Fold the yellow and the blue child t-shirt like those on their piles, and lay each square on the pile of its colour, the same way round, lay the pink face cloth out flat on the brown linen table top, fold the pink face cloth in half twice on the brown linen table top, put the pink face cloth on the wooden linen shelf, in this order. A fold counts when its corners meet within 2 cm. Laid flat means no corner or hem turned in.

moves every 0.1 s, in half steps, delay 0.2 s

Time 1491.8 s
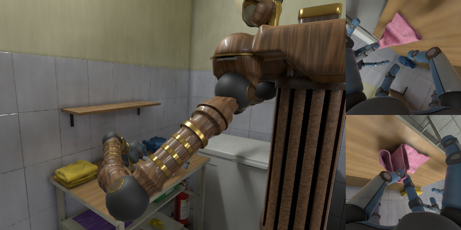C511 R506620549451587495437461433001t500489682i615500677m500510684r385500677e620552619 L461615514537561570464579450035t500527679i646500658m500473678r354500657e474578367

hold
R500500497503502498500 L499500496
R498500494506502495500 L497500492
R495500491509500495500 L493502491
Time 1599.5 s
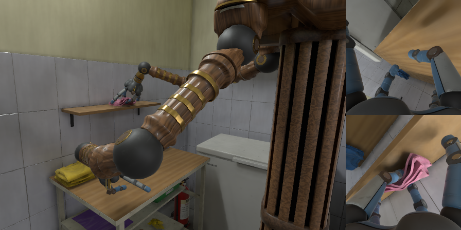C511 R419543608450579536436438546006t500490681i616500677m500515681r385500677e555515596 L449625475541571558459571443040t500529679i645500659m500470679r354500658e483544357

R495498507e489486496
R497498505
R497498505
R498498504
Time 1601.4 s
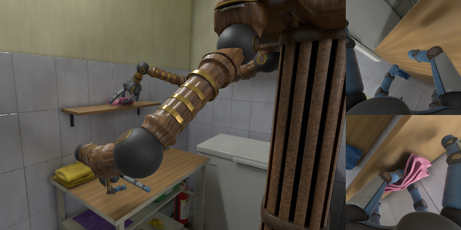C511 R417543609449578537437437546006t500490681i616500677m500515681r385500677e554513595 L449625475541571558459571443040t500529679i645500659m500470679r354500658e483544357

R498494504t500482499i522500486m500514498r477500486
R500494503t500480500i519500487m501515499r483500488
R501494504t500489499i514500489r489500491
R501494504t500497499m500504501r491500492
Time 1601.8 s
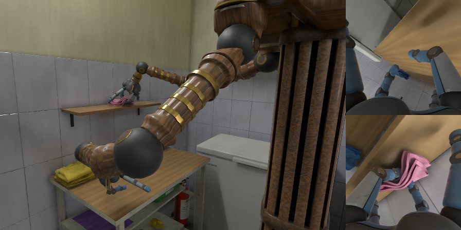C511 R415543610449579535436438546028t500476680i635500666m500523678r362500665e552512595 L449625475541571558459571443040t500529679i645500659m500470679r354500658e483544357

R500494503
R500494503t500502500r496500496
R500494503
R500494503t500501500i501500500r497500497
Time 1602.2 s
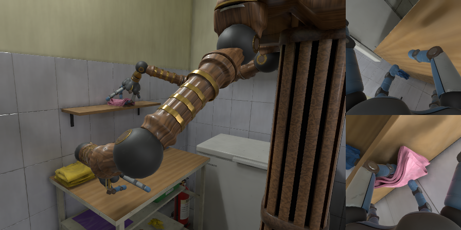C511 R414542611449579535436438546041t500469679i645500658m500530679r356500660e552511595 L449625475541571558459571443040t500529679i645500659m500470679r354500658e483544357

R500496503r496500496
R501496502
hold
R507498499r497500497
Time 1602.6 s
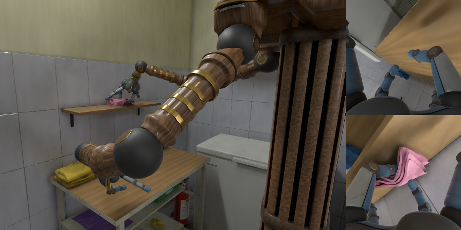C511 R413541612449579535436438546040t500470679i646500657m500530679r357500660e551510594 L449625475541571558459571443040t500529679i645500659m500470679r354500658e483544357

R510498497
R513498494
R515500493r497500497
R515500493
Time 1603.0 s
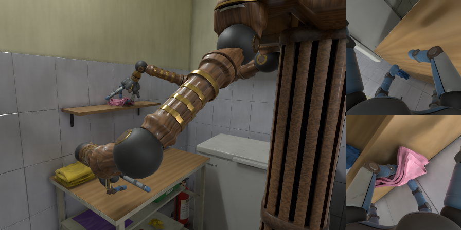C511 R414541611449579535436438546040t500470679i646500657m500530679r358500661e552511595 L449625475541571558459571443040t500529679i645500659m500470679r354500658e483544357

R515500493
R517498492r497500497
R515498490
R515500490r497500497
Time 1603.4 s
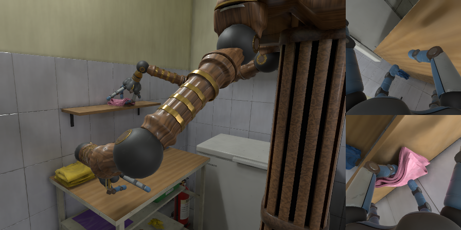C511 R417541609449579535436438546040t500470679i646500657m500530679r359500662e554513596 L449625475541571558459571443040t500529679i645500659m500470679r354500658e483544357

R517500489r497500497e507500505
R518500491r497500497
R519498492r493500494
R518500491
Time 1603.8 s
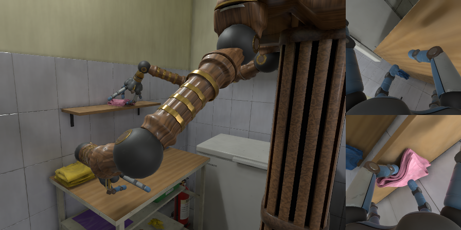C511 R420542607449578536436438546040t500470679i646500657m500530679r361500664e556514597 L449625475541571558459571443040t500529679i645500659m500470679r354500658e483544357

R517500489r493500494
R515500490
R515498493
R515498493
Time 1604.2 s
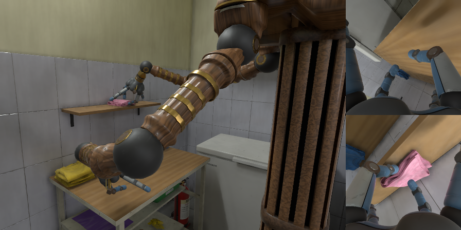C511 R423542605449578536436438546040t500470679i646500657m500530679r354500658e558516598 L449625475541571558459571443040t500529679i645500659m500470679r354500658e483544357

R515498493
R512498493
R509498495
R508498497
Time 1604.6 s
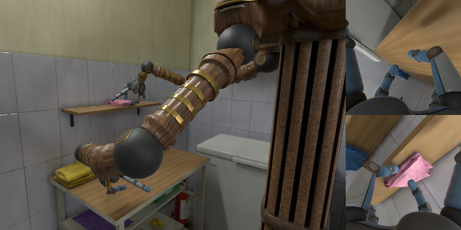C511 R425542603449578536436438546040t500470679i646500657m500530679r354500658e560517598 L449625475541571558459571443040t500529679i645500659m500470679r354500658e483544357

hold
hold
hold
L504498499
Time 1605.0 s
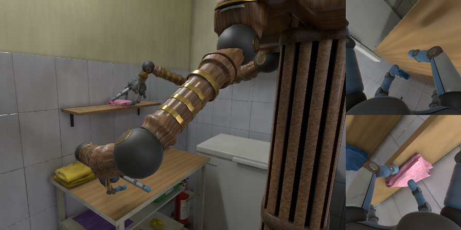C511 R426542603449579535436438546040t500470679i646500657m500530679r354500658e560517598 L449625475541571558459571443040t500529679i645500659m500470679r354500658e483544357

R509498498 L508498497 B502500500
R513498494 L511498494 B505500500
R515500493 L512498493e499496496 B507500500
R517500492 L517498492 B509500500
R520500489 L521498488 B511500500
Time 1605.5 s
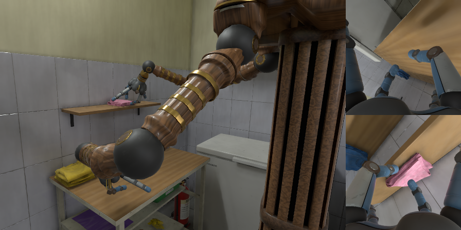C511 R426542602449579535436438546040t500470679i646500657m500530679r354500658e559518600 L449625475541571558459571443040t500529679i645500659m500470679r354500658e483544356

R524498486 L523498484 B513500500
R526498485e509502505 L525498483 B514500500
R528498483 L526498485 B515500500
R528498483 L528500483 B515500500
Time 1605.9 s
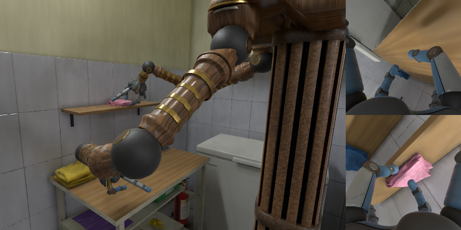C511 R426542602449578536436438546040t500470679i646500657m500530679r354500658e558520604 L449625475541571558459571443040t500529679i645500659m500470679r354500658e482544355

R528498483 L526498482 B515500500
R526498485 L525498483 B515500500
R523498484 L524498486e507494489 B514500500
R522498485 L523498487 B512500500
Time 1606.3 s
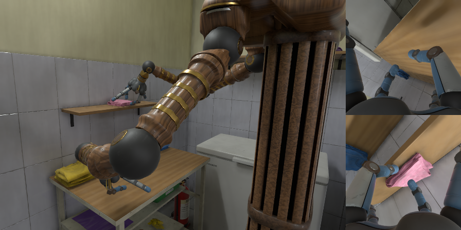C511 R426542603449578536436438546040t500470679i646500657m500530679r354500658e555522609 L449625475541571558459571443040t500529679i645500659m500470679r354500658e481544355

R521498488 L520498487 B511500500
R520498489 L520498489 B509500500
R515498493 L514498492 B507500500
R511500494 L509498495 B504500500
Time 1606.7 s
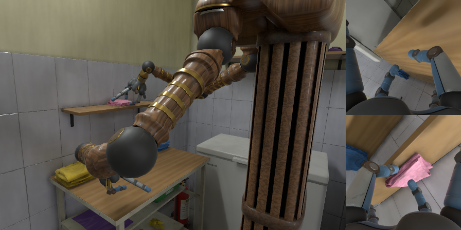C511 R426542603449578536436438546040t500470679i646500657m500530679r354500658e553524612 L449625475541571558459571443040t500529679i645500659m500470679r354500658e480543355

hold
L504498499
hold
hold
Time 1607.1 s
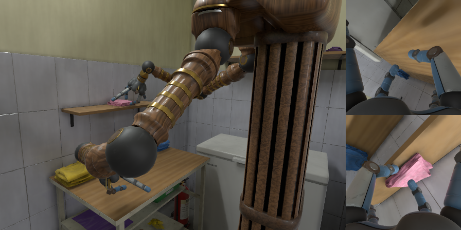C511 R426542602449579535436438546040t500470679i646500657m500530679r354500658e553525612 L449625475541571558459571443040t500529679i645500659m500470679r354500658e480543355

hold
R501490502
R501482502
R498476501
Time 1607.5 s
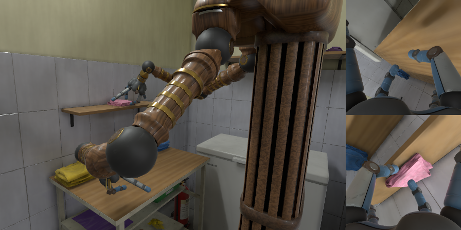C511 R426541603449579535436438546040t500470679i646500657m500530679r354500658e552524612 L449625475541571558459571443040t500529679i645500659m500470679r354500658e480543355

R497474502
R495476504
R492482503
R488486504
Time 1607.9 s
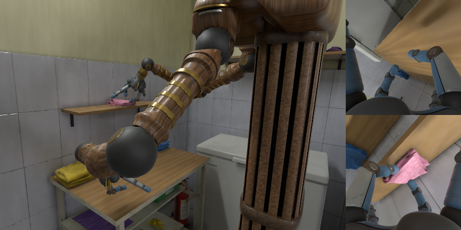C511 R424536603449579535436438546040t500470679i646500657m500530679r354500658e550521612 L449625475541571558459571443040t500529679i645500659m500470679r354500658e480543355

R483490508
R479490512
R477490513500500500500
R474492513e475476494
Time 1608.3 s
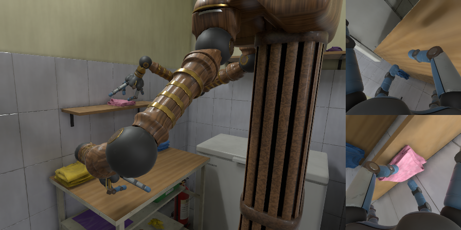C511 R420534605450579535436438546040t500470679i646500657m500530679r354500658e547519611 L449625475541571558459571443040t500529679i645500659m500470679r354500658e480543355

R471494515
R471494518
R471496515
R473498514
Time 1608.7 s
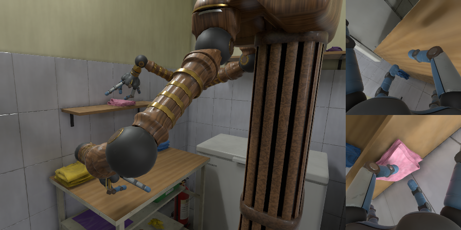C511 R413533608450579535436439546040t500470679i646500657m500530679r354500658e542514610 L449625475541571558459571443040t500529679i645500659m500470679r354500658e480543355

R476498514
R477500513
R480502513
R482506512
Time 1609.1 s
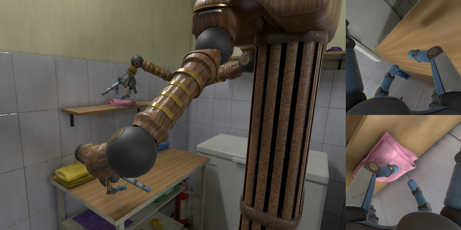C511 R406533611450579535436439546040t500470679i646500657m500530679r354500658e538512608 L449625475541571558459571443040t500529679i645500659m500470679r354500658e480543355

R482508512
R483508511e485490491
R486508508e487490493
R488508507
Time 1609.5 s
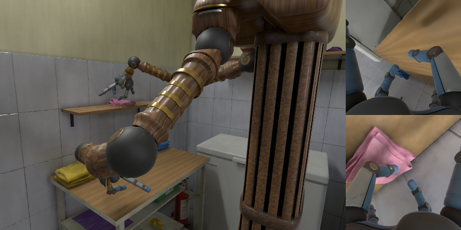C511 R401535613450579535436439546040t500470679i646500657m500530679r354500658e535510606 L449625475541571558459571443040t500529679i645500659m500470679r354500658e480543355

R491506507
R497502505
hold
hold
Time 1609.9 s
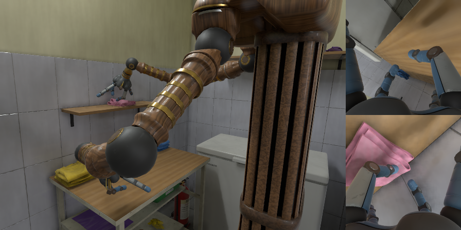C511 R398537615450579535436439546040t500470679i646500657m500530679r354500658e534510605 L449625475541571558459571443040t500529679i645500659m500470679r354500658e480543355

hold
R504500499
R504502499
R504504499502500499500
R504506499
